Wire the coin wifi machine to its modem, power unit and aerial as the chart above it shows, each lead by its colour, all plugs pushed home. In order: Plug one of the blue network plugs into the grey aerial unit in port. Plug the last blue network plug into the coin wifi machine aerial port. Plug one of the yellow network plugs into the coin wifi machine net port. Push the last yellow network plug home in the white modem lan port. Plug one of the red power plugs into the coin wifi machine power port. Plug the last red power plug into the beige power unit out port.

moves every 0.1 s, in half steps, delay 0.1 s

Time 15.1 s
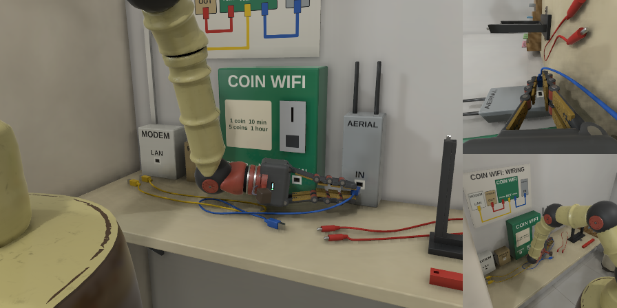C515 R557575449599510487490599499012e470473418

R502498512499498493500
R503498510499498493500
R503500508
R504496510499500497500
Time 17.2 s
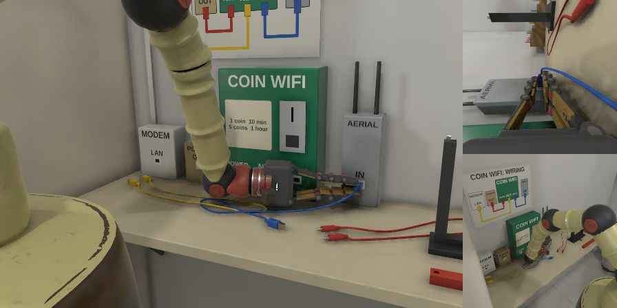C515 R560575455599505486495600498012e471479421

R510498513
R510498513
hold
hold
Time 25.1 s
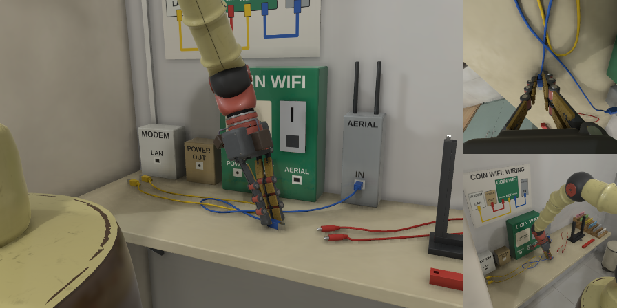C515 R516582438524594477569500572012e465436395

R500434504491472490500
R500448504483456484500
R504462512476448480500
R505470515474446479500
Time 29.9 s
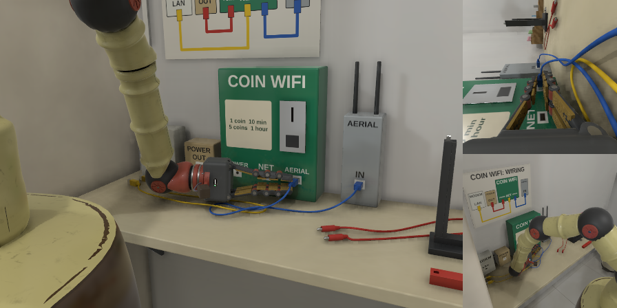C515 R527575465599505486495600498012e449479427

R512498513
R513498516
R513498516
R513498516
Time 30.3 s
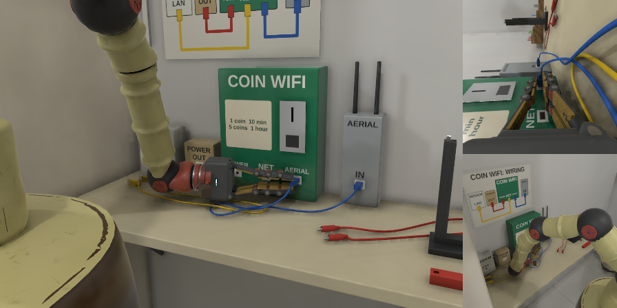C515 R528575466599504486495600499012e450480428

R511496515
R510496513
hold
hold
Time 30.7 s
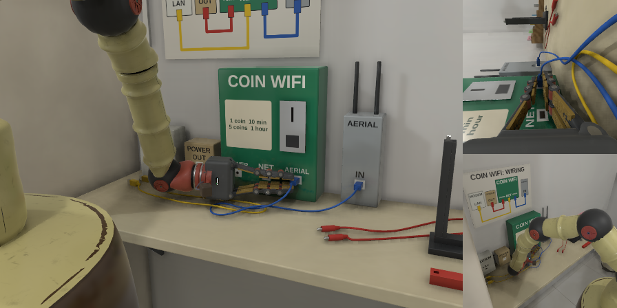C515 R528575467599504485495600498012e450480428

R506496502502498501500
R500496494500500500500
R499496493
hold
hold
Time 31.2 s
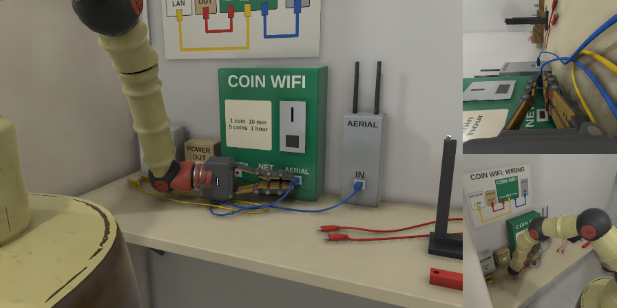C515 R528575467599504485496600498012e450480428

R500496494502500501514
R500496494502500501510
R500496494500502500500
hold
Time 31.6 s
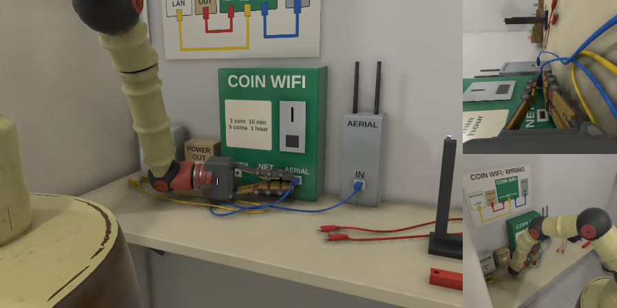C515 R528575467599505486495600499012e450479427

hold
hold
R485496500
R455490504
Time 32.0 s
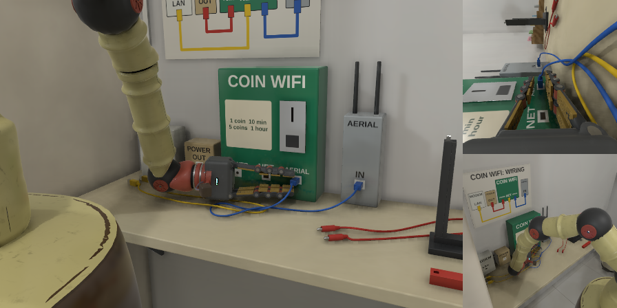C515 R528575466599504485495600498026e450479427

R438480510499498513500
R438468516499494534500
R446464522501490552500
R452468524501488561500
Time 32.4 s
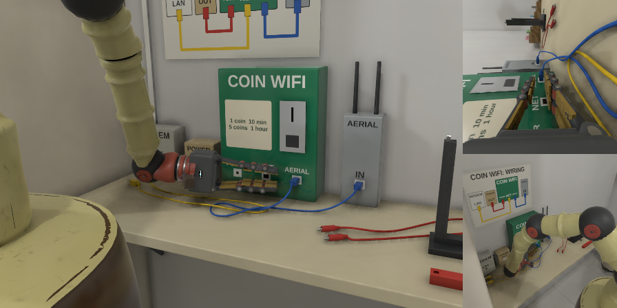C515 R516571469598519488481598497022e441463424

R451478526501488563500
R449482529501488563500
R444486532501484563500
R439484534503482564500
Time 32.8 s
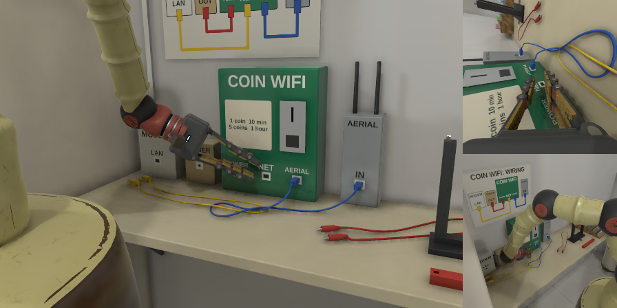C515 R506568473584553495446584495022e441445416

R432484535503480564500
R428484540503478562500
R417486546504476560500
R408486553507472559500
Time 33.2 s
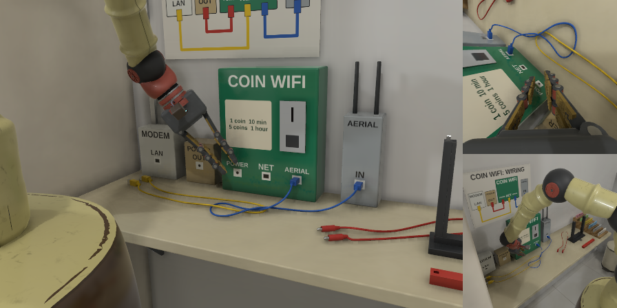C515 R490565482550586508415550484022e444426407

R398486561510470556500
R393488563512470552500
R390492564514468546500
R389496568518466542500
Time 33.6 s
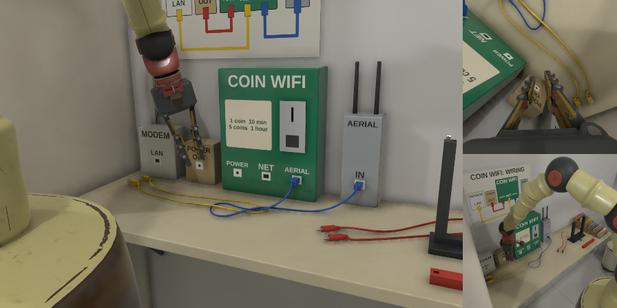C515 R471564493517597518407522470022e445421408

R390502566521468539500
R401506559526470536500
R419512547528472533500
R449516531526478526500
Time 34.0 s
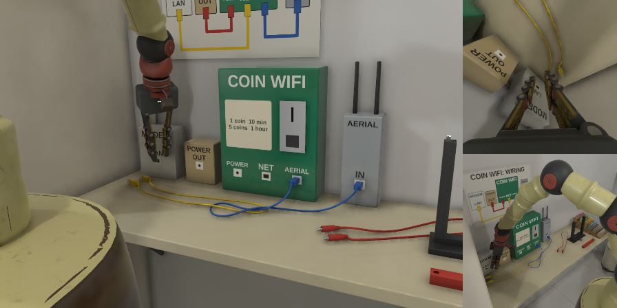C515 R449565506487594531412504452022e445425411

R474514517519486516500
R493508506512494509500
R499500502
hold
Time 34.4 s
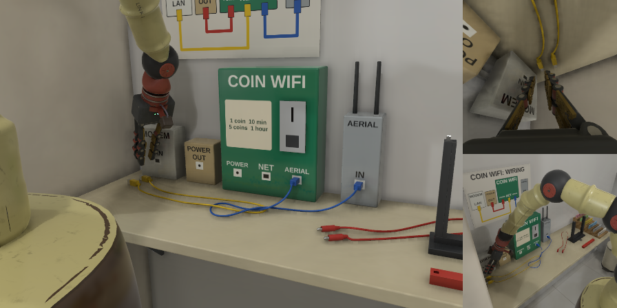C515 R441568511472587541418500443022e446432411

hold
hold
hold
R502496494
hold
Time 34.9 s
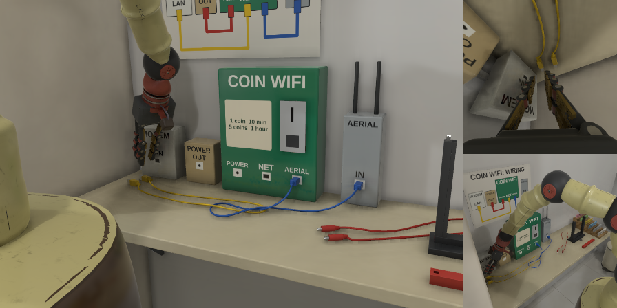C515 R441568511471586541418500443022e447432411

hold
hold
R501502496498498499506
R504506495495496496500
R504508495493494495500
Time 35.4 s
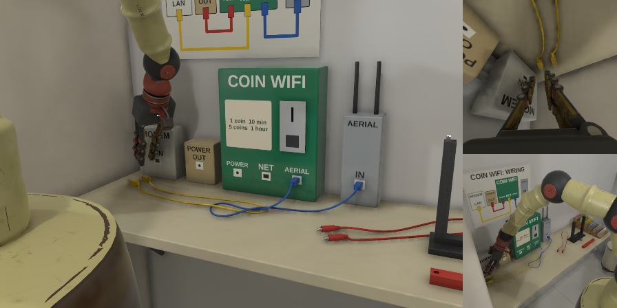C515 R441569511472587540418500442022e447433412

R502508494493494495500
R503516493490492492500
R504524491486488488500
R503530493487488490500
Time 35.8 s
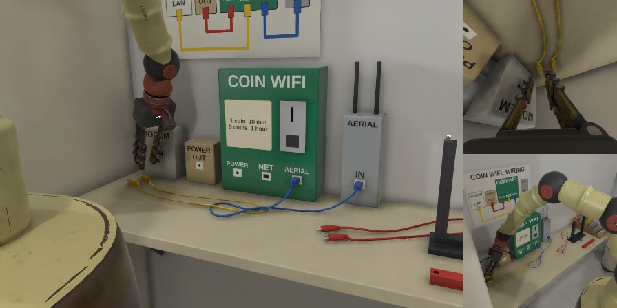C515 R442572510474591533422500438028e446434416

R501530496490492492500
R501528496
R501522498
R501516496
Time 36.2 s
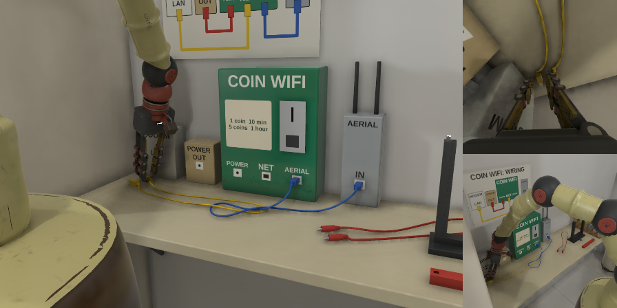C515 R442579510477594526425500434028e446438420

R501512496
R501506498
R501504496
hold
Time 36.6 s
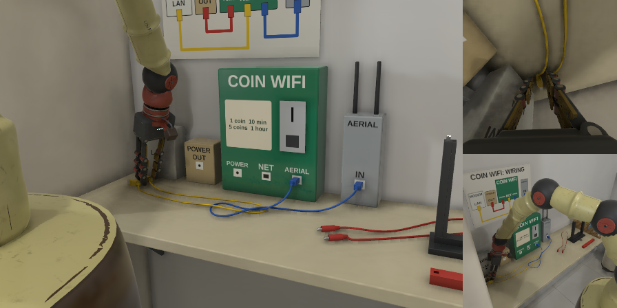C515 R442581510477594526425500434028e446439421

hold
R501504498500500500472
hold
hold
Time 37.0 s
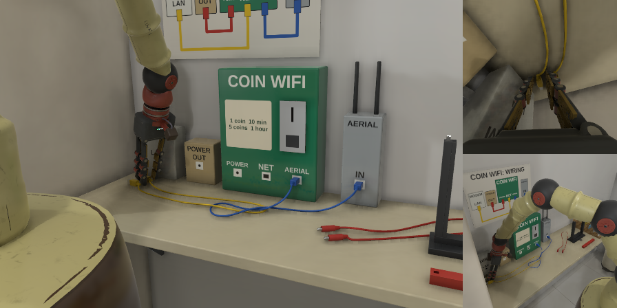C515 R442581510477594526425499434029e446440421

hold
hold
hold
hold
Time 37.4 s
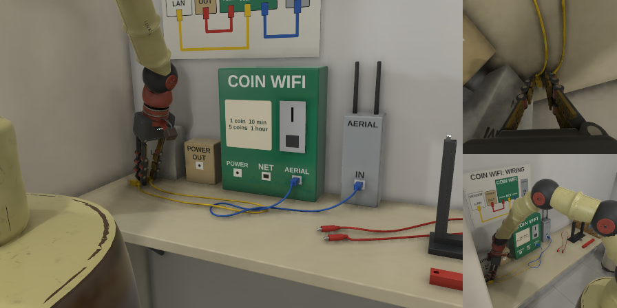C515 R442582510477594525425499434020e446440421

hold
R501500496
hold
hold
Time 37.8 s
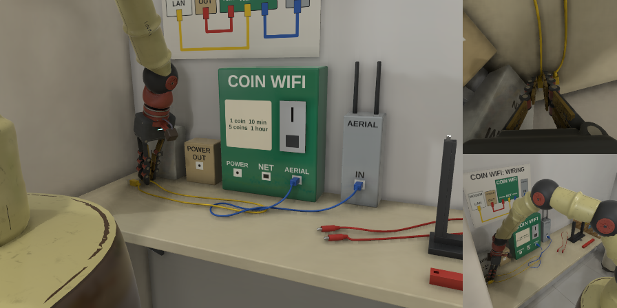C515 R442582510477594526425500434012e446440421

hold
R503472493
R512446487497504497500
R539426468491518486500
